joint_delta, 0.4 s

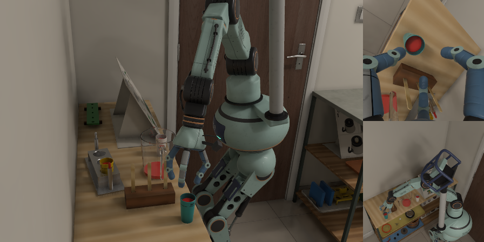R joints -57 40 84 -14 32 59, 353 553 132, 20 28 -94, 97 8 23, 66, tips 0 -41 146, 35 20 146, -35 20 147. Torso joints 269. Base. Camera 576 1390 697, -22 -89 -41, -97 23 3

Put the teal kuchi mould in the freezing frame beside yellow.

R488520500492474523501t500500500i501501500m500500500 B500500500
